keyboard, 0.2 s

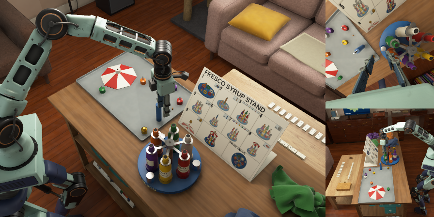R -5 964 828, 1 100 0, 38 0 -93, 43. Base. Camera 1184, -1 76 65, 100 1 0

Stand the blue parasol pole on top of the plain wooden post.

> a9 f3 w44 q4
